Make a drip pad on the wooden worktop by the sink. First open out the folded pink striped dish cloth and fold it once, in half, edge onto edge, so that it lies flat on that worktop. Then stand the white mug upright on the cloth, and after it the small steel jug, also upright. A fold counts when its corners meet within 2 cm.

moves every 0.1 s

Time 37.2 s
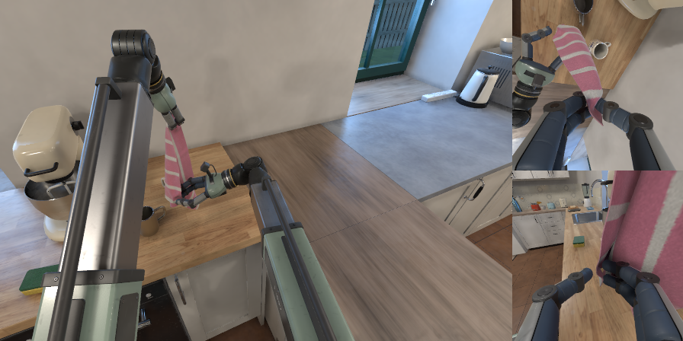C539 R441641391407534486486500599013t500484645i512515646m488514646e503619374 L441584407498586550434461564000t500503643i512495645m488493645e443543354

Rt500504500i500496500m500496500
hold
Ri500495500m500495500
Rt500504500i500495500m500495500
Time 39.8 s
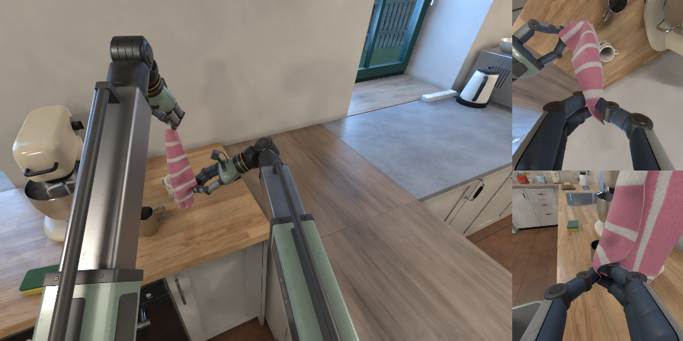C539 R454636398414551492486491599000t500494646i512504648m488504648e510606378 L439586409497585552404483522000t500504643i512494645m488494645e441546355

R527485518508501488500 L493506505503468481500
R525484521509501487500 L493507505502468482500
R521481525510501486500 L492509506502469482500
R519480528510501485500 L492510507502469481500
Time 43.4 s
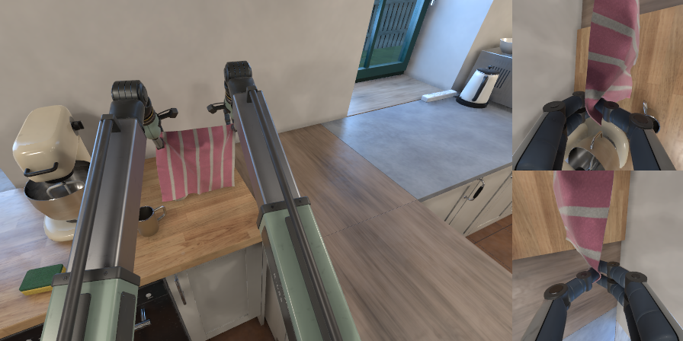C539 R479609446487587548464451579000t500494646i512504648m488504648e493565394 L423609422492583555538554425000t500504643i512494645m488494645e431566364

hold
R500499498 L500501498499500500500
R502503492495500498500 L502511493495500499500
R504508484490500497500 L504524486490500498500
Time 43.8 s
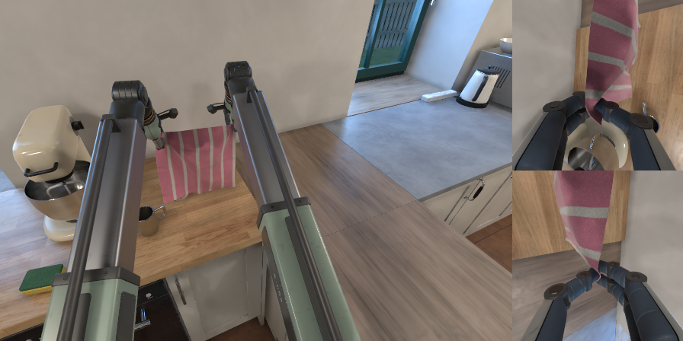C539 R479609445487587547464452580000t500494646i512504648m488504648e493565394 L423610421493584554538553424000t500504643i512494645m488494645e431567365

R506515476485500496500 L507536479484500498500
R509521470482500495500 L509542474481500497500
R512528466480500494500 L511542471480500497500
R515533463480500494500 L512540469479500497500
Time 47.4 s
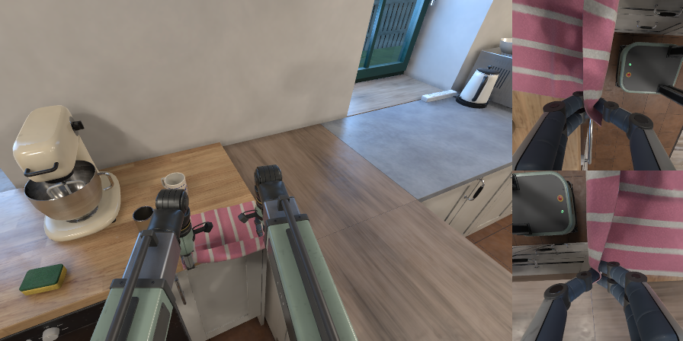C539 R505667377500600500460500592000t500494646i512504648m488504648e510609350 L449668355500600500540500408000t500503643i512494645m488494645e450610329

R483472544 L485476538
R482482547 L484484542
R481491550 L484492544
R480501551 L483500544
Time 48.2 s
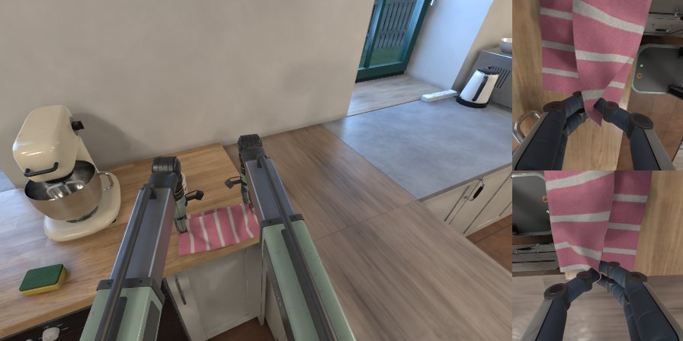C539 R493666409500600500460500592000t500494646i512504648m488504648e499606382 L439667383500600499540499408000t500503643i512494645m488494645e441607357

R487515533 L489513529
R492510520 L493509518
hold
R499501502
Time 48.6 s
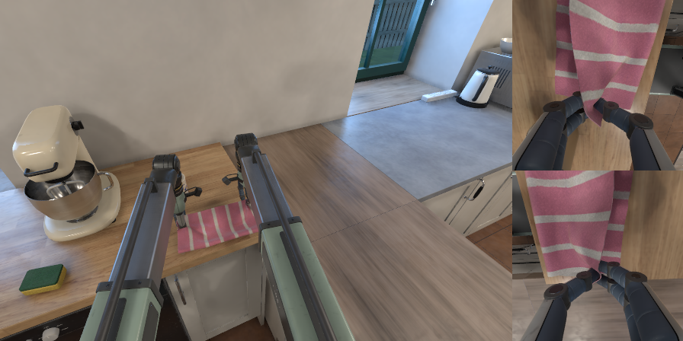C539 R490670415500600500460500592000t500494646i512504648m488504648e496610391 L437670389500600500540500408000t500503643i512494645m488494645e439610364

hold
hold
R501504507500503500500 L497503510500502500500
R502509513500505500500 L495507521500505500500
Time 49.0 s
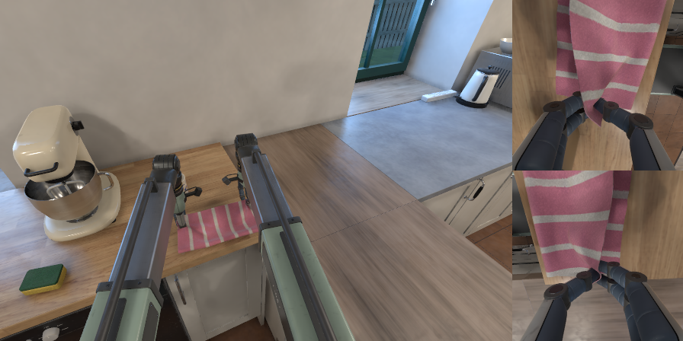C539 R490670416500600500461500592000t500494646i512504648m488504648e496610391 L436671390500600500539500408000t500503643i512494645m488494645e439610364

R503515518500506500500 L493512528500506500500
R502517518500505500500 L493514527500505500500
R500518515 L494516520
R498516511 L495515514501502500500
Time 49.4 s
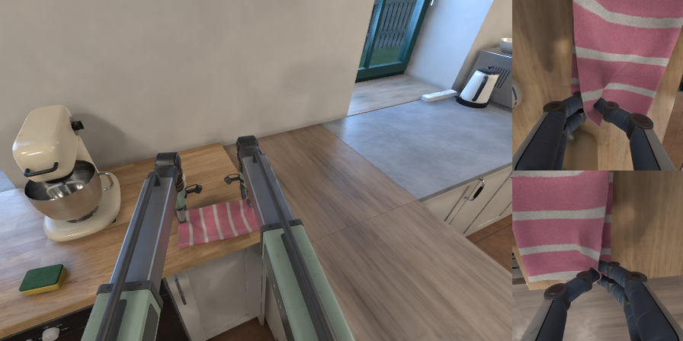C539 R491676422500600500466500594000t500494646i512504648m488504648e497614397 L434676399500600499534500406000t500503643i512495645m488494645e437614373

R498511506 L497511507
L498506503
hold
hold
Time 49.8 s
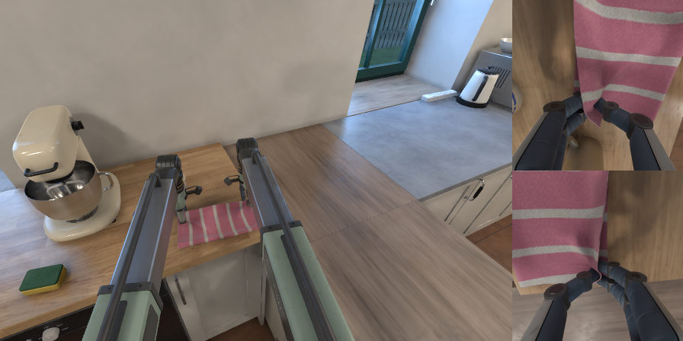C539 R491678423500600500466500594000t500494646i512504648m488504648e496617399 L434678400500600500533500406000t500503643i512495645m488494645e436617375

hold
Rt500515493i500487494m500487494 Lt500493497
Rt500508495i500493496m500493496 Lt500498499i500502499m500503499
Rt500496498i500505498m500505498 Lt500508501i500493500m500494500
Rt500487499i500513499m500513499 Lt500515502i500488501m500488501
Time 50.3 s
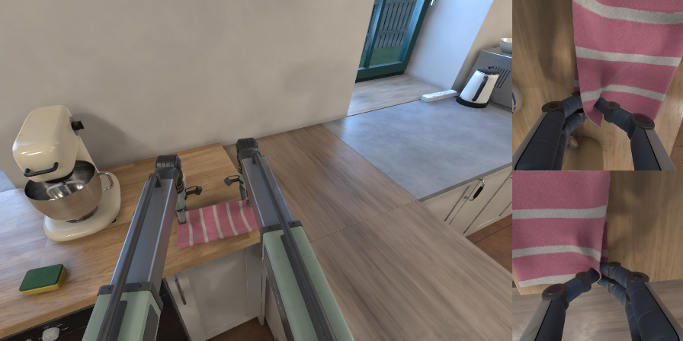C539 R491678423500600500466500594000t500493645i512506646m488506646e496617399 L434678400500600500533500406000t500507643i512491645m488492645e436617375

Rt500486501i500515500m500515500 Lt500516502i500487501m500487501
Rt500489501 Li500492501m500492501
Rt500496500i500505500m500505500 Lt500504501
Rt500499500
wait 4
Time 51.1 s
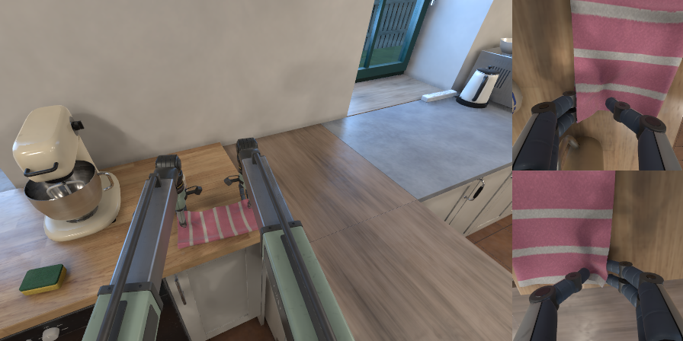C539 R491678423500600500466500594021t500480646i512519646m488519647e496617399 L434678400500600500533500406021t500520646i512482646m488482646e436617375

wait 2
R499497500 L500497500
R499489501 L498489502503500500500
R499479501 L497478505505500500500
R499470501 L497470505506500501500
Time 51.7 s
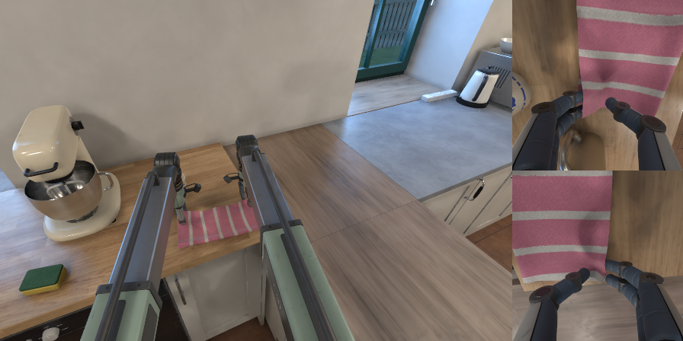C539 R490675424500600500466500594021t500480646i512519646m488519647e496615399 L433674401500600503533503406021t500520646i512482646m488482646e436614374

R499465501 L498466504505500501500
R499464501 L499464502
R500464500 L499464501
R500467499 L499466500
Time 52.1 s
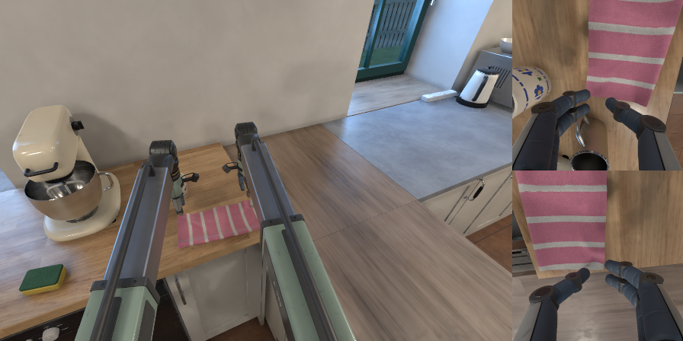C539 R490663424500600500466500594021t500480646i512519646m488519647e496605400 L433663402499600507533507406021t500520646i512482646m488482646e436605373

R500471499 L499471500
R500480500 L500480499
hold
hold
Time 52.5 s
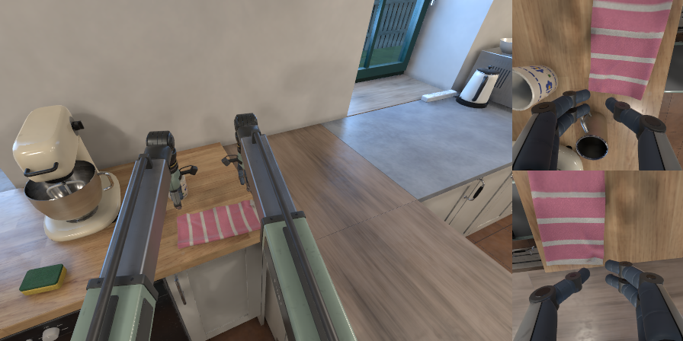C539 R490657424500600500466500594021t500480646i512519646m488519647e496599400 L433657402499600507533507406021t500520646i512482646m488482646e436599373

hold
hold
R487497501500505507500t500488500i500512500m500512500 L490492497498495499500t500512500i500488500m500488500
R473495503500510514500t500476500i500524500m500524500 L481484494496490499500t500524500i500476500m500476500
R462493505500515520500t500467500i500534500m500533500 L471479492495486499500t500533500i500466500m500466500
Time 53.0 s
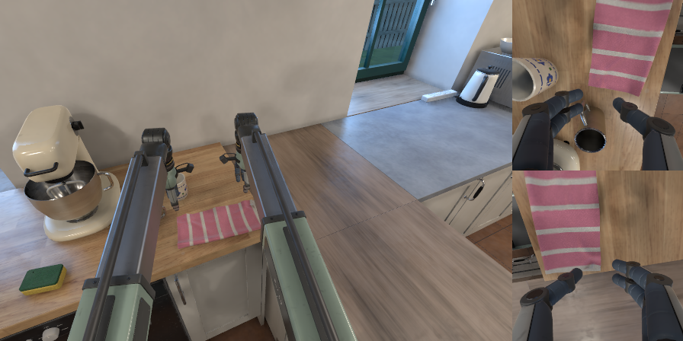C539 R485656425491600500473497596053t500464646i512534647m488534647e496599400 L429654401499600504539504408053t500536646i512466647m488466647e433597373

R457492505500516523500t500469500i500531500m500531500 L468479490495485499500t500526500i500473500m500473500
R455492505500516524500t500480499 L465483489496484499500t500515499
R455492505500516525500i500510499m500510499 L463488489498483499500
R455492505500517525500 L462493488499483500500
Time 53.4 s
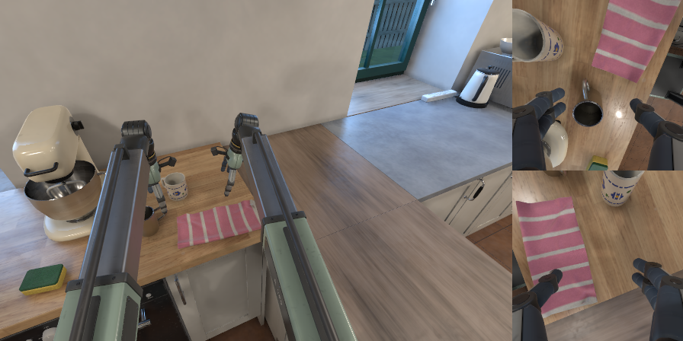C539 R470654427465594504492492599103t500439645i512559647m488559647e496599400 L418649398500600500555500417094t500556646i512445647m488445647e424592374

R455492505500517525500 L461495488500483500500
R454492505500517525500 L463495488500484500500
R453492505500517525500 L467495489500486500500
R454492505500517525500 L478496493500490500500
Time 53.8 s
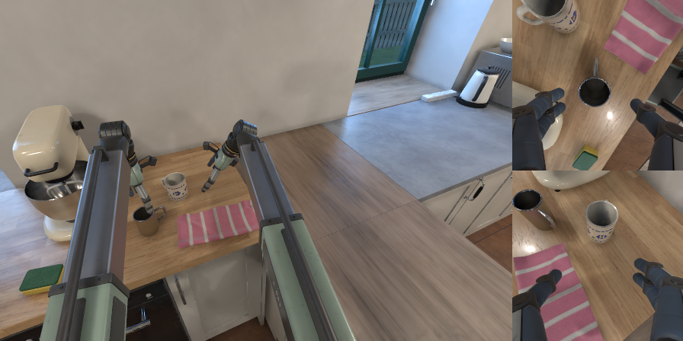C539 R456651432442580514514494599104t500439645i512560646m488560647e498603400 L408647397500600500569500428095t500556645i512445647m488445647e415590373

R455493505500517525500 L489498496
R459493504500515523500
R465495503500513519500
R477496502500508513500
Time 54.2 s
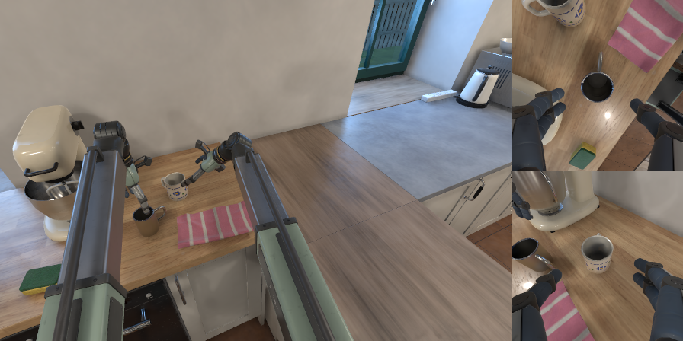C539 R442648434427564524531499595104t500439645i512560646m488560647e494609395 L407647396500600500571500430095t500556645i512445647m488445647e413589372

hold
hold
hold
hold
R493509501
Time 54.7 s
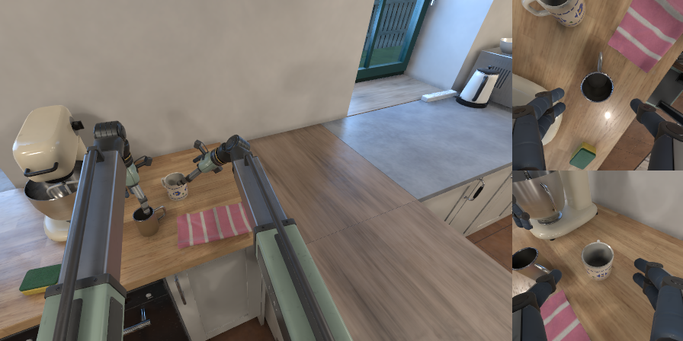C539 R441648434425561526533501594104t500439645i512560646m488560647e493611394 L407647396500600500571500430095t500556645i512445647m488445647e413590372

R486519504
R479529506
R477531507
R477529507
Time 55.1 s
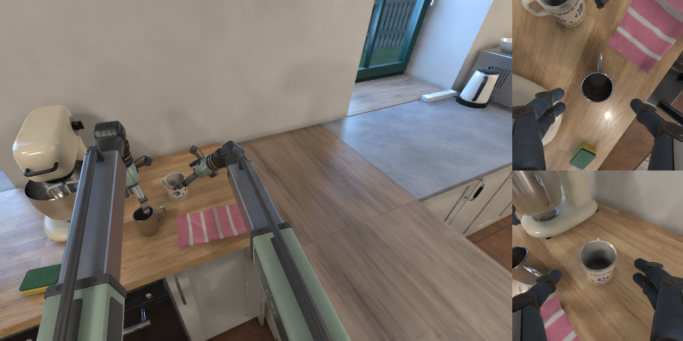C539 R435656436425561526533501594104t500439645i512560646m488560647e488618396 L407647396500600500571500430095t500556645i512445647m488445647e413590372

R477525507
R476522507
R476520508
R477518507
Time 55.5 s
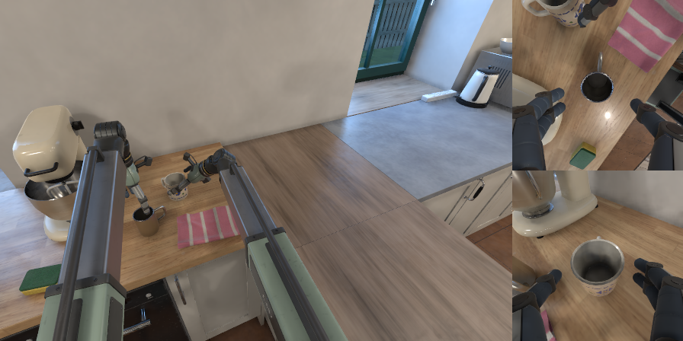C539 R427664438425561526533501594104t500439645i512560646m488560647e481625399 L407647396500600500571500430095t500556645i512445647m488445647e413590372

R479516506
R486510504
R493505502
hold
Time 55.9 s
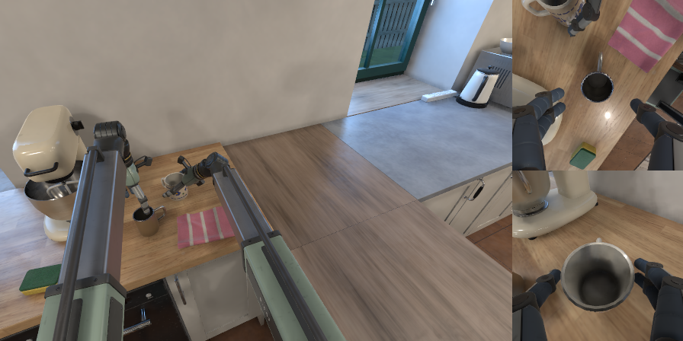C539 R422669440425561526533500594104t500439645i512560646m488560647e477629401 L407647396500600500571500430095t500556645i512445647m488445647e413590372

Rt500509500i500494500m500494500
Rt500515500i500487500m500488500
Ri500487500m500488500
Rt500506500i500488500m500488500
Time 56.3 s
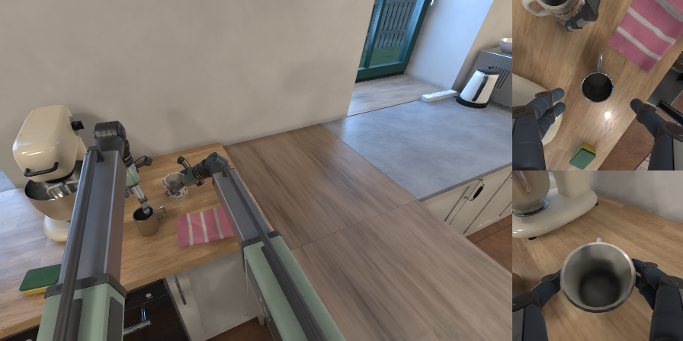C539 R422669440425561526533500594082t500451645i512550646m488550647e476629401 L407647396500600500571500430095t500556645i512445647m488445647e413590372

Rt500502500i500488500m500488500
Rt500503500i500495500m500495500
Rt500506500i500495500m500501500
Rt500503500i500499500m500499500
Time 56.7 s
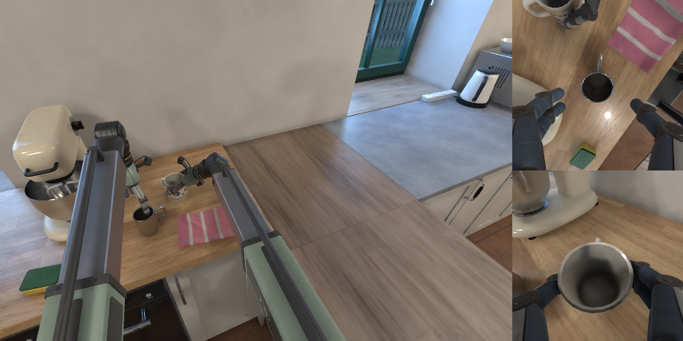C539 R422669440425561526533500594071t500455645i512541646m488544647e476629401 L407647396500600500571500430095t500556645i512445647m488445647e413590372

Rt500506500i500492499m500490499
Rt500517498i500483498m500482498
Rt500526496i500477496m500477497
Ri500480497m500479497
Rt500529494i500477495m500476496
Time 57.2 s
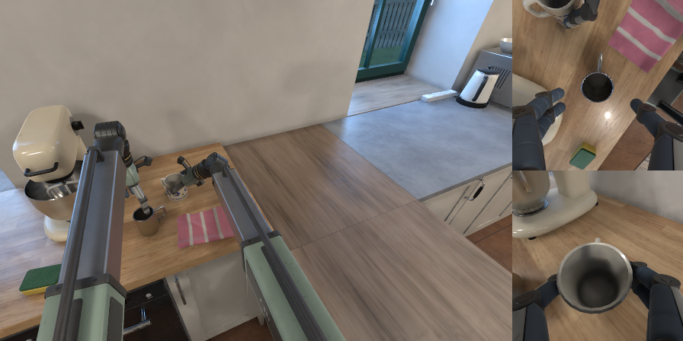C539 R422669440425561526533500594066t500456645i512537646m488541646e476629401 L407647396500600500571500430095t500556645i512445647m488445647e413590372

Ri500478496m500477496
Rt500527495i500479496m500478496
Rt500525496m500478497
Rt500524496i500480496m500479497
Ri500481496m500480497
Rt500523497i500481497
R501498500
hold
R501498501
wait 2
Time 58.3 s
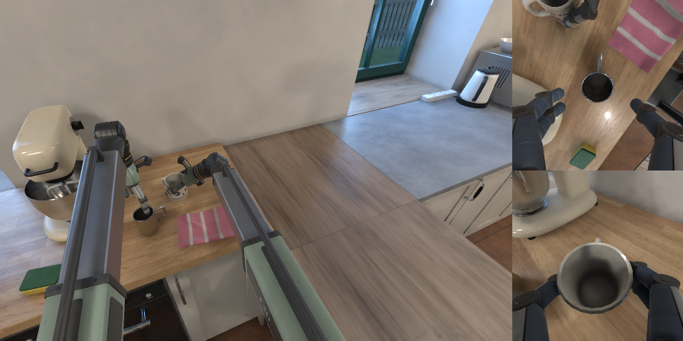C539 R422669440425561526533500594067t500455645i512537647m488541646e477629401 L407647396500600500571500430095t500556645i512445647m488445647e413590372

hold
R500484499
R501470499
R505459497501501500500
R512460493500502500500
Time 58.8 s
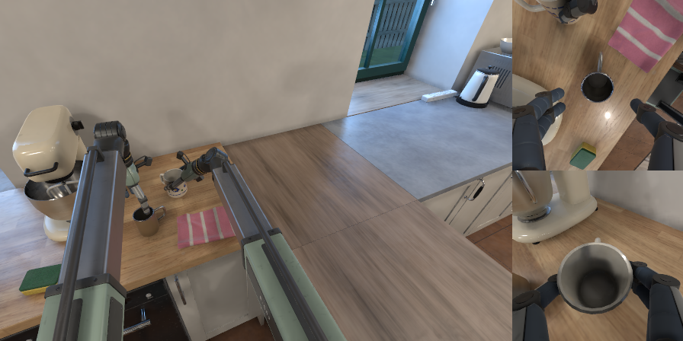C539 R422662440425561526533500594067t500455645i512537647m488541646e477623401 L407647396500600500571500430095t500556645i512445647m488445647e413590372

R527470486500504500500
R542481479500507500500
R555490473500509500500
R561494469500510500500
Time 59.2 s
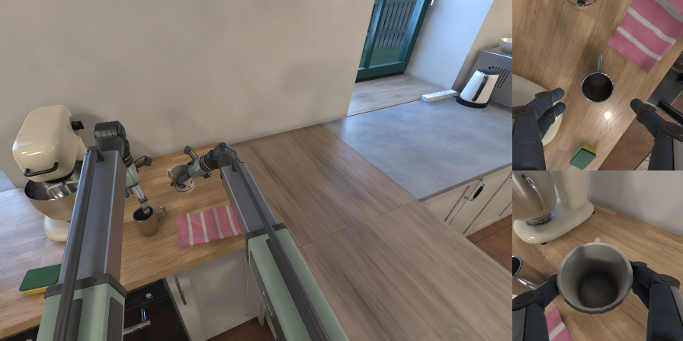C539 R434654435427561531540500592067t500455645i512537647m488541646e486617392 L407647396500600500571500430095t500556645i512445647m488445647e413590372

R564495468500509500500
R564496468500509500500
R564496468500509500500
R563496468500510500500
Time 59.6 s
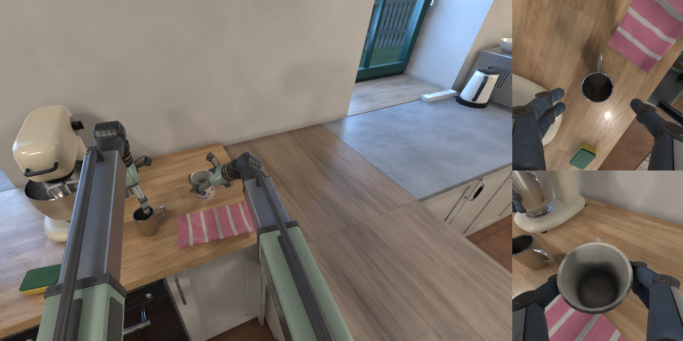C539 R455653425431561539549500587067t500455645i512537647m488541646e503616376 L407647396500600500571500430095t500556645i512445647m488445647e413590372

R563496468500510500500
R562496468500510499500
R557499471500509499500
R549503475500507500500
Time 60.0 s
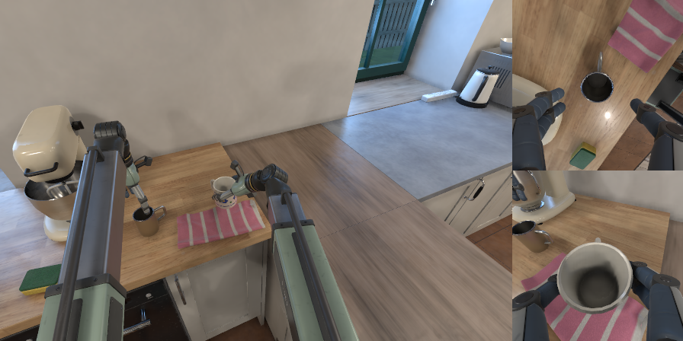C539 R473654412436561547559500581067t500455645i512537647m488541646e515616358 L405648394500600500571500430095t500556645i512445647m488445647e411590370

R534512483500505500500
R520518490
R508516496
hold
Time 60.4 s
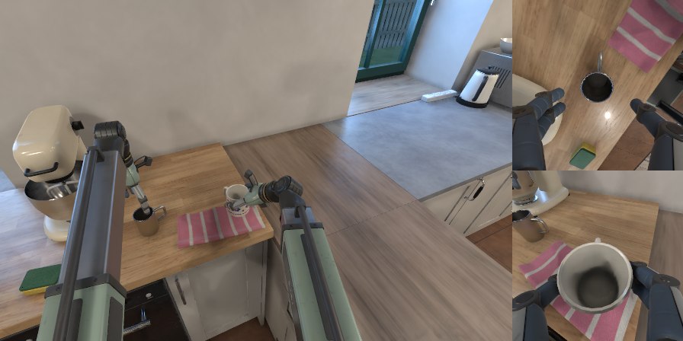C539 R482659407438561549562500578067t500455645i512537647m488541646e522620352 L405648394500600500571500430095t500556645i512445647m488445647e411590370

hold
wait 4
R499498499
hold
hold
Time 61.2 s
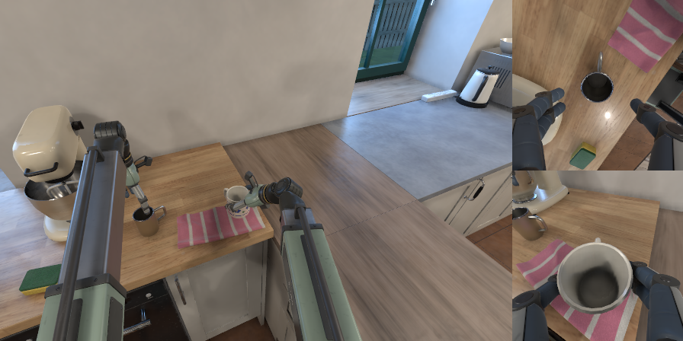C539 R482659407438561549562500578067t500455645i512537647m488541646e522621352 L405648394500600500571500430095t500556645i512445647m488445647e411590370

hold
R500506500 L500511500
R500514500 L501523500
R500518499 L502533500
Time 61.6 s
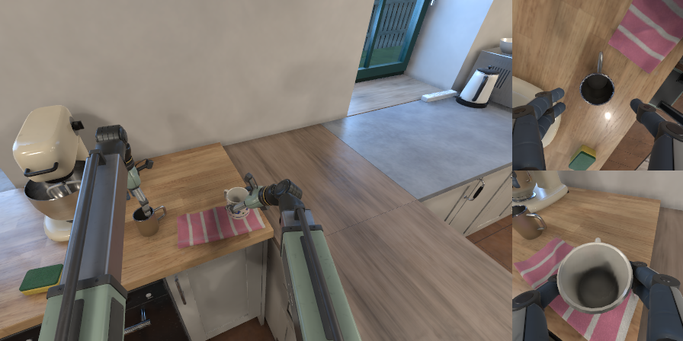C539 R482662408438561549562500578067t500455645i512537647m488541646e521622352 L405652394500600500571500430095t500556645i512445647m488445647e411593370

R500517499 L502536500
R500514499 L501535500
R500512499 L500535500
R500508499 L500532500
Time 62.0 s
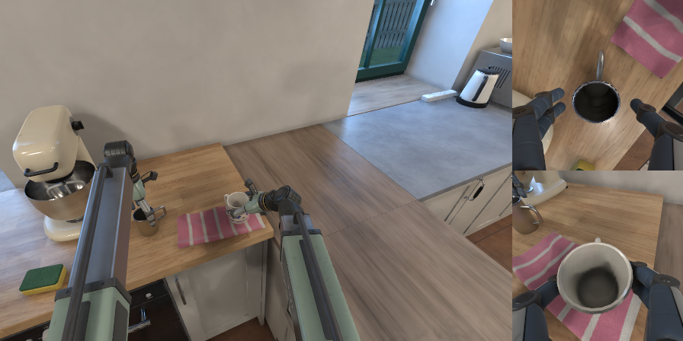C539 R482667407438561549562500578067t500455645i512537647m488541646e522626352 L405664394500600500571500430095t500556645i512445647m488445647e412603370

L500529499
L500519499
L500510499
hold
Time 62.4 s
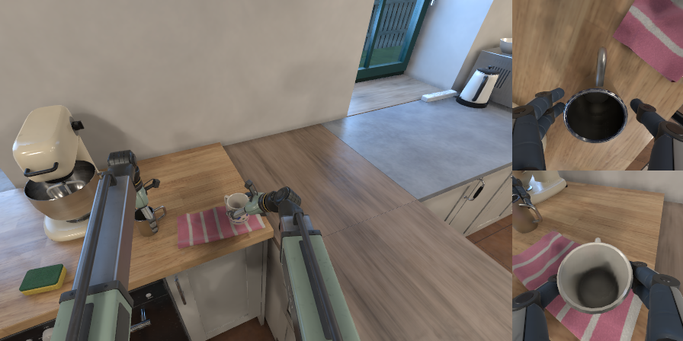C539 R482668407438561549562500578067t500455645i512537647m488541646e522627352 L405671394500600500571500430095t500556645i512445647m488445647e412610370

R500499500t500518498i500486498m500485499 Lt500492500i500506500m500505500
Rt500506500i500495500m500495500 Lt500486500i500512500m500511500
Rt500499500i500501500m500501500 Lt500488500i500512500m500511500
Rt500497500i500503500m500503500 Li500512500m500511500
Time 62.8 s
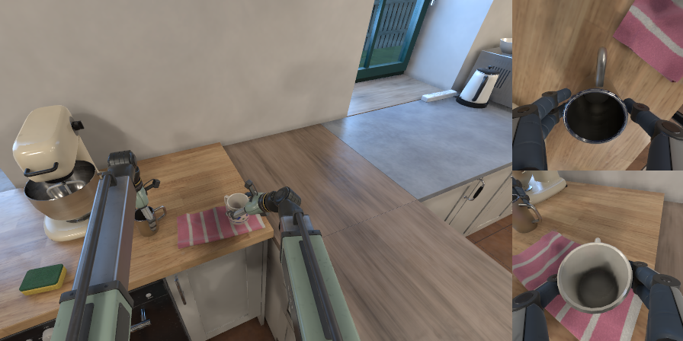C539 R482668408438561549562500578070t500454645i512539647m488542647e522628352 L405671394500600500571500430072t500544645i512456647m488455647e412610370

Rt500495500i500505500m500505500 Lt500497500i500512500m500512500
Rt500483499i500521499m500517499 Lt500497500i500505500m500510500
Rt500486500i500519500m500516500 Lt500495500i500505500m500505500
Rt500492500m500511500 Li500504500m500504500
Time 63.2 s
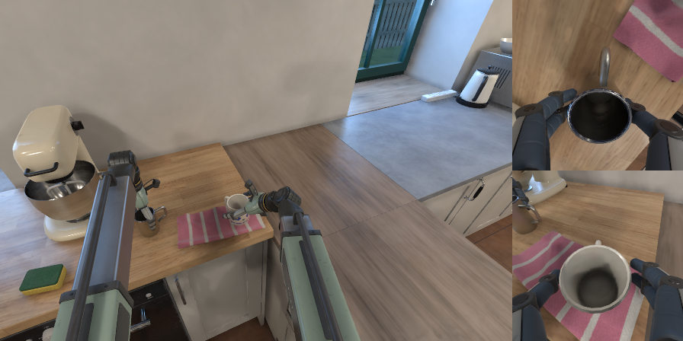C539 R484667410438561549562500578101t500439645i512557647m488557647e524627355 L407670397500600500571500430061t500541646i512463647m488463647e414609372

Rt500499500 Lt500495499m500505499
Rt500501500 Lt500485498i500512498m500513498
Lt500474494i500519496m500521495
Lt500472493i500521495m500522495
Lt500471493i500522495m500523495
Lt500473493m500522495
Lt500474494i500521495
Lt500475494m500521495
Li500520496m500520496
Lt500476495i500519496
hold
R503494496 L500491500
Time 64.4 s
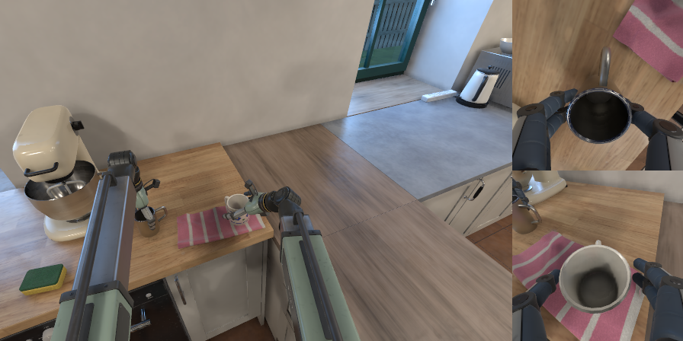C539 R482668408438561549562500578102t500440645i512559647m488559647e522627352 L405671394500600500571500430057t500539645i512465647m488465647e412610370

R509484492 L500478500t500477495m500519496
R516474487499500500500 L503467500
R520468485499500499500 L509463500500498500500i500518496
R523464486497499496500 L522469501500495500500
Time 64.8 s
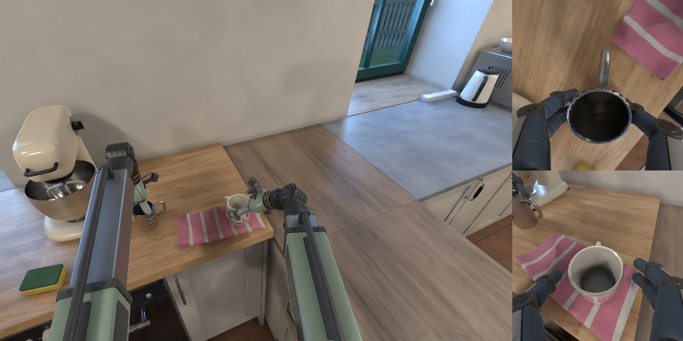C539 R488661407438562549562500578102t500440645i512559647m488559647e527621352 L408662397500600500572500430057t500539645i512465646m488465647e414602372

R526461489494499492500 L538478503500491500500
R529457492491498488500 L552488504500488500500
R532454494489498486500 L559493505500486500500
R533454495488499484500 L562495505500485500500
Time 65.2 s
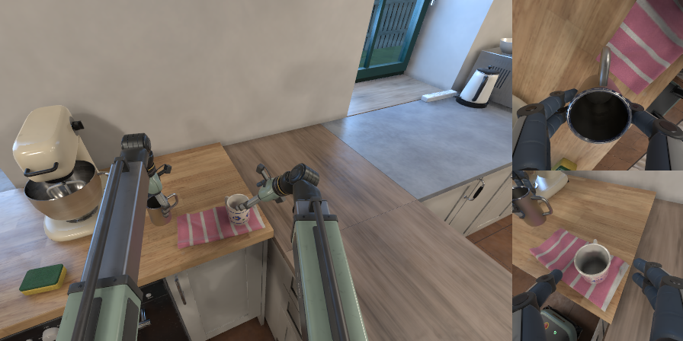C539 R496649401445572542561500579102t500440645i512559647m488559647e529607350 L421657395500600500579500439057t500539645i512465646m488465647e425599371

R535455495487500484500 L562495505500485500500
R536457495487502484500 L560496505500485499500
R539460495488504485500 L557498505500486499500
R537464496489506486500 L546504504500489499500
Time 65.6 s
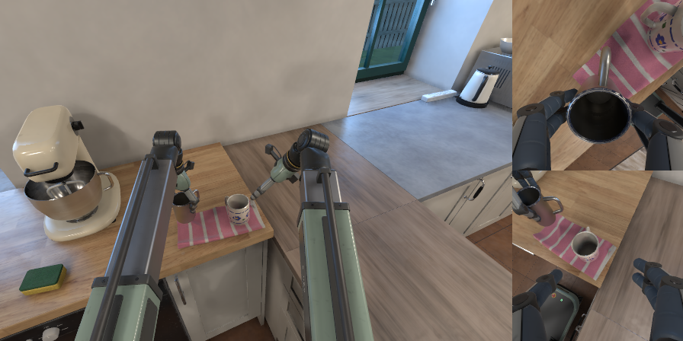C539 R508635399460586532562500578102t500440645i512559647m488559647e531589356 L441656397500600500589500454057t500539645i512465646m488465647e442598372

R533470496491506488500 L531512502500493500500
R524478497493504491500 L516514501500496500500
R514487498 L506510500
hold
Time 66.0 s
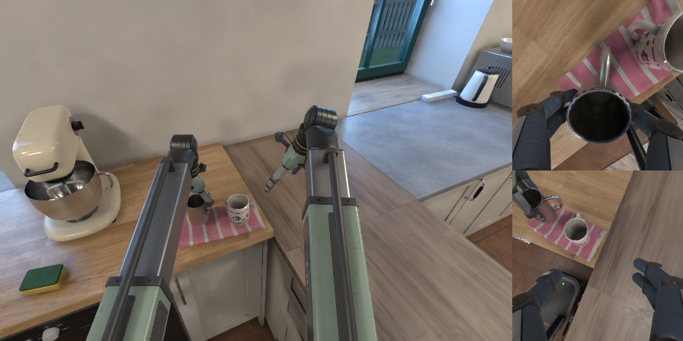C539 R518627398471592526566500575102t500440645i512559647m488559647e533579359 L449660398500600500592500460057t500539645i512465646m488465647e449601373

hold
hold
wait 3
R499500500
hold
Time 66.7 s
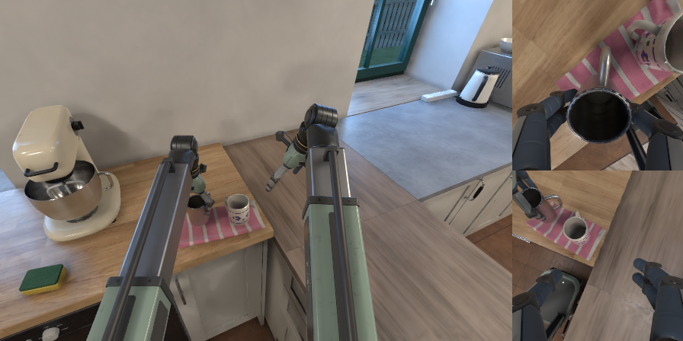C539 R518627398472593525566500575102t500440645i512559647m488559647e534579359 L449660398500600500592500460057t500539645i512465646m488465647e449601373

L500499500
hold
R499499499
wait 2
L499506499
L499514499
